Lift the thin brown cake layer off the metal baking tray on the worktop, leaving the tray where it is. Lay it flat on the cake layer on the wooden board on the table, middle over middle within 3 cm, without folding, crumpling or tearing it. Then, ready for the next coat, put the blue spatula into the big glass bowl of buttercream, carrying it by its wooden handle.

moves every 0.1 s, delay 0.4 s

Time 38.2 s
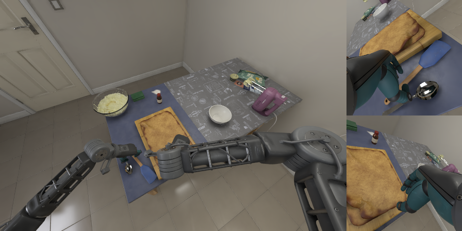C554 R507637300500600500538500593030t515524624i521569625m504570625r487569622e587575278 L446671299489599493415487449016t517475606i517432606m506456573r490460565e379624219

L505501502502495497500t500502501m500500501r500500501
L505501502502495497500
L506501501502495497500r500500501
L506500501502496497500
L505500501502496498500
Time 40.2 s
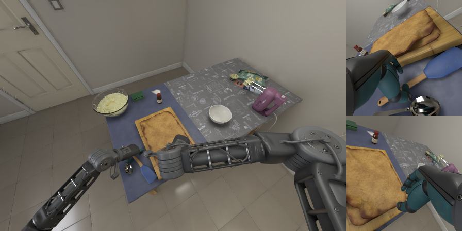C554 R507637300500600500538500593030t515524624i521569625m504570625r487569622e587575278 L450677301500600500429500430018t517476606i517430607m506456575r490460566e384630210

L501507500
L500505500
Lt499500501i500500501
hold
hold
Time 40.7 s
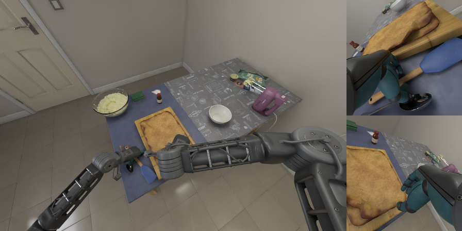C554 R507637300500600500538500593030t515524624i521569625m504570625r487569622e587575278 L450684301500600500429500429018t517476606i517430607m506456575r490460566e385631209

Lt498500501
hold
Lt499495500i500504501
Lt500495500
Li500504501
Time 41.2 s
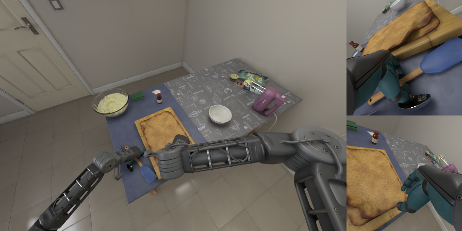C554 R507637300500600500538500593030t515524624i521569625m504570625r487569622e587575278 L451684301500600500430500429018t518476606i517431607m506456575r490460566e385631210

Lt500497500i500504501
Lt500497500i501504501
Lt499502500i500505500
Li500504500
R500500499 Li500504501
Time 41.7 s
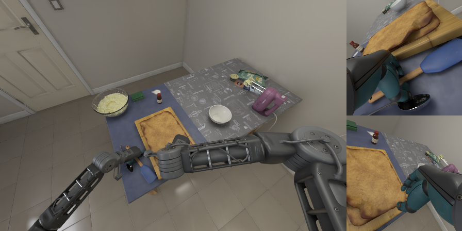C554 R507637300500600500538500593030t515524624i521569625m504570625r487569622e587575278 L451684302500600500429500429013t518473606i517434607m506456575r490460566e385631210

L498504498i501504501
Li501504501
Li500504500
Li500504500
Li500504501
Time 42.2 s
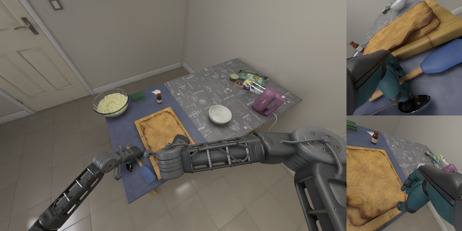C554 R507636300500600500538500593030t515524624i521569625m504570625r487569622e587575278 L451684302500600500429500429010t517474606i518440607m506456574r490460566e385631210

Lt500499500i500500501
Lt500496499i500501499m500500498r500500498
Li500501499m500500497r500500497
Lt500496499i500503499m500500497r500500497
Lm500500497r500500497
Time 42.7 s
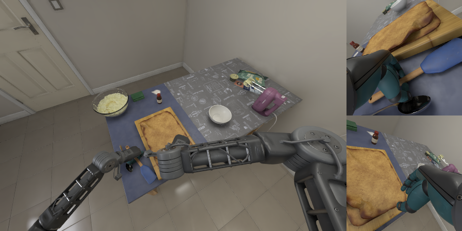C554 R507636300500600500538500593030t515524624i521569625m504570625r487569622e587575278 L451684302500600500429500429009t517474606i519445607m506456574r490460566e385631209

Lm500500497r500500497
hold
Lt500499499m500500497r500500497
hold
L499503498m500500497r500499498
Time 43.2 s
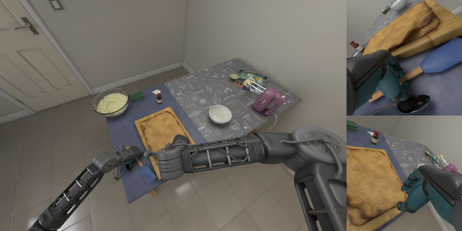C554 R507636300500600500538500593030t515524624i521569625m504570625r487569622e587575278 L450684302500600500429500429006t517471606i519444607m506456571r490460563e385631209

L499502498
L499499498
L499497498m500499499r500499499
L500493499
L500490500i501505498
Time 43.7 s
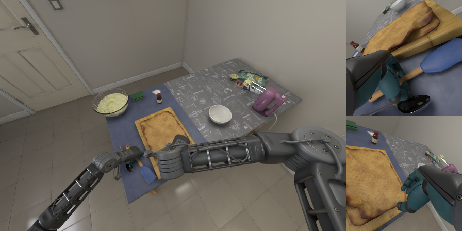C554 R507636300500600500538500593030t515524624i521569625m504570625r487569622e587575278 L450684302500600500429500429006t517471606i519444607m506456566r490459558e385631209

L500486502
L498482502500499500500
L496475504i501504498
L494469506500498500500
L493463508500497500500
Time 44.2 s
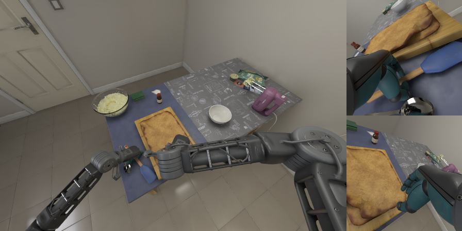C554 R507636300500600500538500593030t515524624i521569625m504570625r487569622e587575278 L450681301500600500429500429006t517471606i519444608m506455565r490458557e384631210

L492459510500496500500e495494510
L489458512500495500500e496494513
L486459516500493499500
L482460520500490499500
L478462524500486500500
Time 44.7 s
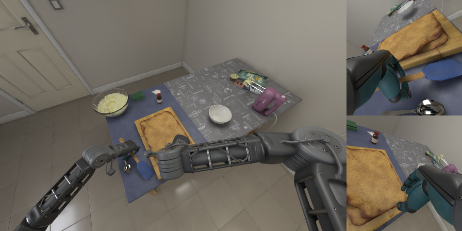C554 R507636300500600500538500593030t515524624i521569625m504570625r487569622e587575278 L448666304500600500432500427006t517471606i519444608m506455565r490458557e382627212

L474463528499484500500
L472464530499482500500
L471466531500482500500
L471470532500481501500
L471476532500481501500
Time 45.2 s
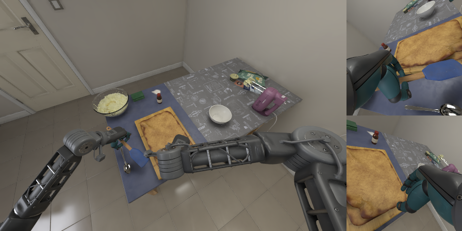C554 R507636300500600500538500593030t515524624i521569625m504570625r487569622e587575278 L439646314500600500446500416006t517471606i519444608m506455565r490458557e380624220

L471483533500481502500
L469491534500481503500
L468496535500481503500
L469500535500481503500
L469501535500481503500
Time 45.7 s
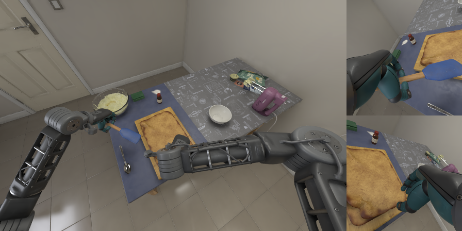C554 R507636300500600500538500593030t515524624i521569625m504570625r487569622e587575278 L424631330500600500476499403006t517471606i519444608m506455565r490458557e380620232

L468502535500481504500
L468502536500481504500
L468502536500481504500
L469501535500481503500
L472501531500483503500
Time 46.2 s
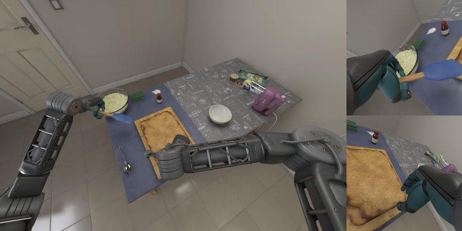C554 R507636300500600500538500593030t515524624i521569625m504570625r487569622e587575278 L408630348495600498509498400006t517471606i519444608m506455565r490458557e384617244

L477501526500486503500
L484502519500490503500
L490502513500494502500t500499500i501505497
L495501506501497501500
hold
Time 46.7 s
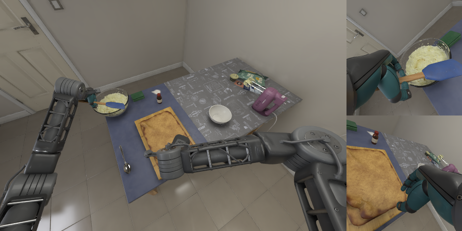C554 R507636300500600500538500593030t515524624i521569625m504570625r487569622e587575278 L392630365490599494540499408006t517471606i519444608m506455565r490458557e392611258

hold
L500500500 B501500500
B508505500
B521513500
B535521500
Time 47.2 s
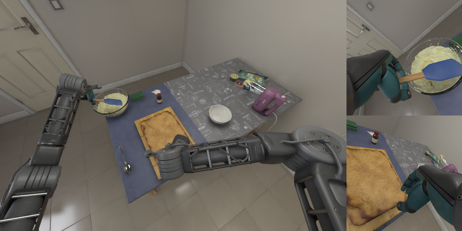C554 R507636300500600500538500593030t515524624i521569625m504570625r487569622e587575278 L388631369489599494548500412006t517471607i519444608m506455565r490458557e396608264

B541524500
B538523500
B526516500
hold
hold
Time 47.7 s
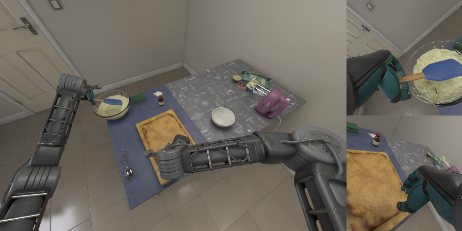C556 R503639300500600500537500593030t515524624i521569625m504570625r487569622e585578276 L385633369489599494548500412006t517471607i519444608m506455565r490458557e393610261

hold
hold
hold
hold
hold
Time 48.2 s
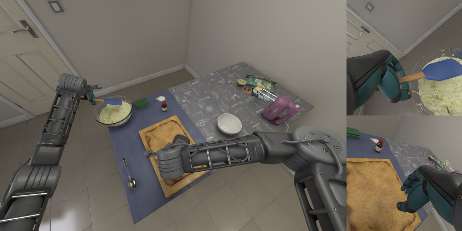C554 R502636301501600500538500592030t515524624i521569625m504570625r487569622e583575279 L384630371489599494547500412006t517471607i519444608m506455565r490458557e391607266

L500505499
L499510499
L497519498
L497527498
L496533497
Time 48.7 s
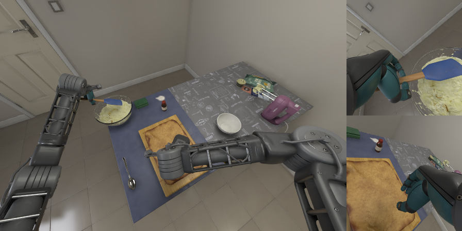C555 R506639298500600500537500593030t515524624i521569625m504570625r487569622e586578277 L387634367489599494548500412006t517471607i519444608m506455565r490458557e395611261

L497535497
L497534497
L498531498
L500525500
L502520501
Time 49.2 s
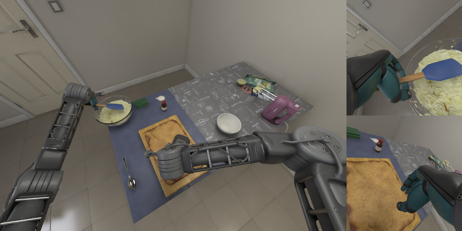C555 R506639298500600500537500593030t515524624i521569625m504570625r487569622e587578277 L386646366489599494548500412006t517471607i519444608m506455565r490458557e395614259

L503517502
L503516501
L503511501
L502507501
hold
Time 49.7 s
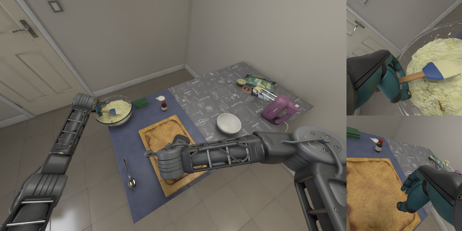C555 R506639298500600500537500593030t515524624i521569625m504570625r487569622e587578277 L386659365489599494548500412006t517471607i519444608m506455565r490458557e396619256

hold
hold
hold
hold
hold
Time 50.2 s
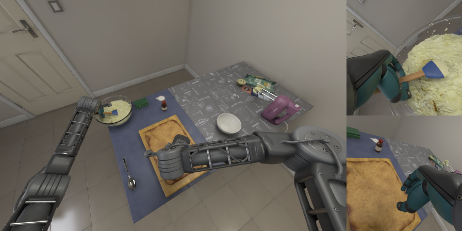C555 R506639298500600500537500593030t515524624i521569625m504570625r487569622e587578277 L386664366489599494548500412006t517471607i519444608m506455565r490458557e398620256

hold
hold
hold
Lt500499499i500502499
Lt501500500i500501500
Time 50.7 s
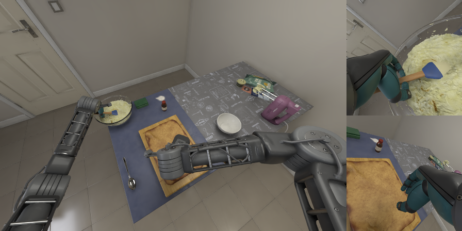C555 R506639298500600500537500593030t515524624i521569625m504570625r487569622e587578277 L386663366489599494548500412006t517471607i519444608m506455565r490458557e398620256

Lt500502500i500498500
Lt499505500i500496499
Lt499510501i499485499m500501502r500501502
Lt498513503i498480500m500501505r500501505
Lt499507500i497485500m500501507r500501506
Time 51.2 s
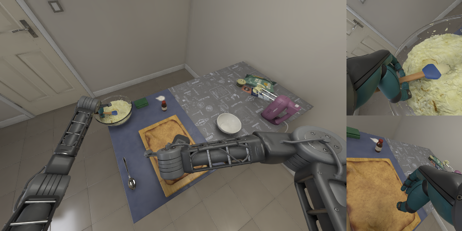C555 R506639298500600500537500593030t515524624i521569625m504570625r487569622e587578277 L386663366489599494548500412007t518472607i519444608m506455565r490458557e398620256

Lt499502498m500500506r500501505
L500501500t500499498m500500504r500501504
hold
L500499500
L501494500m500500501
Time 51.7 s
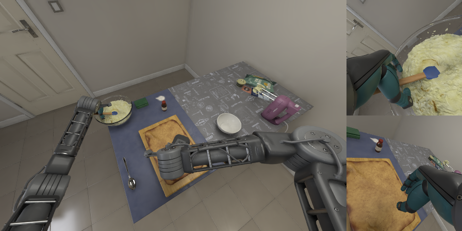C555 R506639298500600500537500593030t515524624i521569625m504570625r487569622e587578277 L386663366489599494548500412030t516485608i517423607m506457571r490459563e398620256

L501487501
L502479501
L503472502
L504466502
L506462501
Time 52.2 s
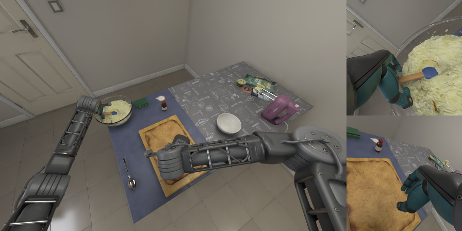C555 R506639298500600500537500593030t515524624i521569625m504570625r487569622e587578277 L387662366489599494548500412029t516484607i516423607m506457574r490460566e398620256

L508461499
L510462495e495490504
L513463490
L514466486
L516471485499500500500
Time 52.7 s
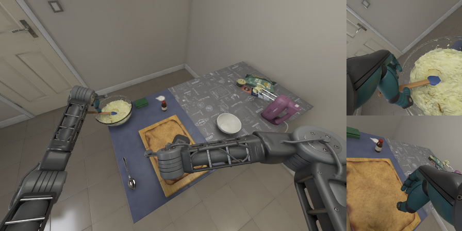C555 R506639298500600500537500593030t515524624i521569625m504570625r487569622e587578277 L389646367489599494548501412029t516484607i516423607m506457574r490460566e397616258

L513478487
L509484491
L505491495
hold
hold
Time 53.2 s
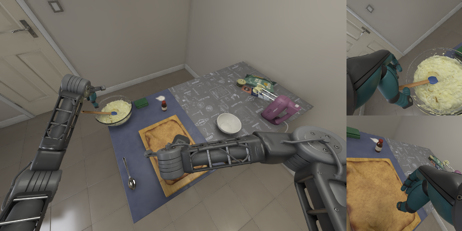C555 R506639298500600500537500593030t515524624i521569625m504570625r487569622e587578277 L395629361488599494548500412029t516484607i516423607m506457574r490460566e394613259

hold
L500500500
hold
hold
hold
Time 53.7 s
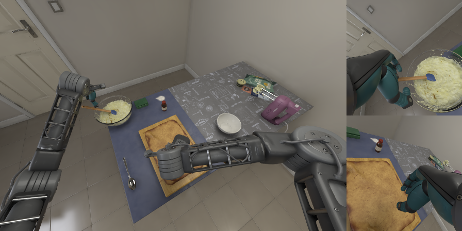C555 R506639298500600500537500593030t515524624i521569625m504570625r487569622e587578277 L397626359489599494548500412029t516484607i516423607m506457574r490460566e394613259

hold
hold
hold
hold
hold
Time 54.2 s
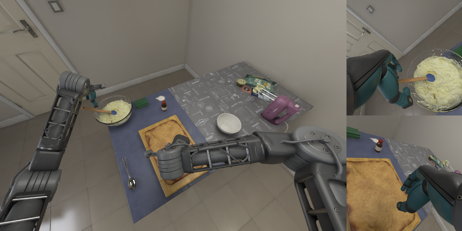C555 R506639298500600500537500593030t515524624i521569625m504570625r487569622e587578277 L397626359489599494548500412029t516484607i516423607m506457574r490460566e394613259

hold
hold
hold
hold
hold
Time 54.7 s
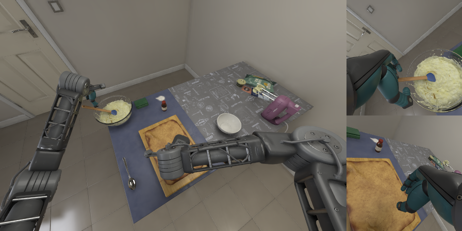C555 R506639298500600500537500593030t515524624i521569625m504570625r487569622e587578277 L397626359489599494548500412029t516484607i516423607m506457574r490460566e394613259

hold
hold
hold
hold
hold
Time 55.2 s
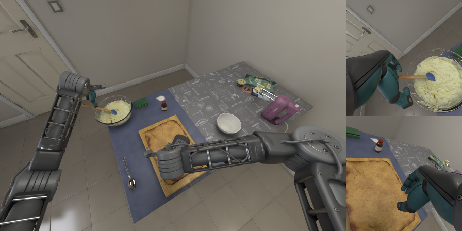C555 R506639298500600500537500593030t515524624i521569625m504570625r487569622e587578277 L397626359489599494548500412029t516484607i516423607m506457574r490460566e394613259

hold
hold
hold
hold
hold
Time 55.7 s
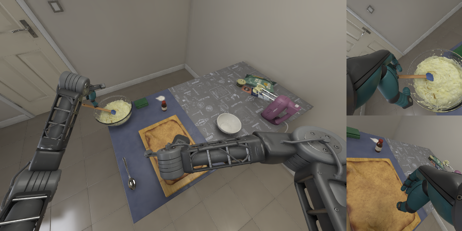C555 R506639298500600500537500593030t515524624i521569625m504570625r487569622e587578277 L397626359489599494548500412029t516484607i516423607m506457574r490460566e394613259

hold
hold
hold
hold
hold
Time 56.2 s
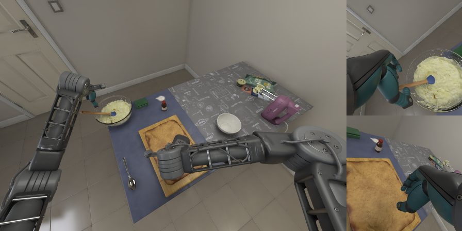C555 R506639298500600500537500593030t515524624i521569625m504570625r487569622e587578277 L397626359489599494548500412029t516484607i516423607m506457574r490460566e394613259

hold
hold
hold
hold
hold
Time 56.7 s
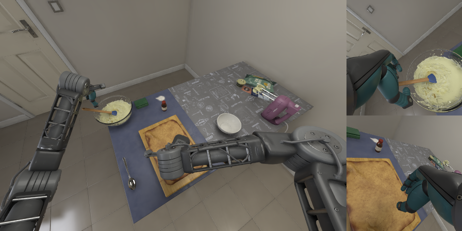C555 R506639298500600500537500593030t515524624i521569625m504570625r487569622e587578277 L397626359489599494548500412029t516484607i516423607m506457574r490460566e394613259

hold
hold
hold
hold
hold
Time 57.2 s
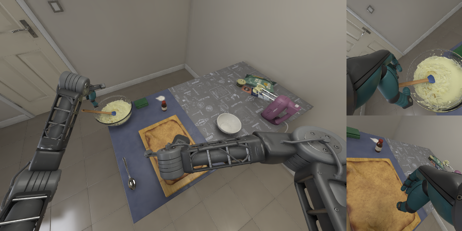C555 R506639298500600500537500593030t515524624i521569625m504570625r487569622e587578277 L397626359489599494548500412029t516484607i516423607m506457574r490460566e394613259

hold
hold
hold
hold
hold
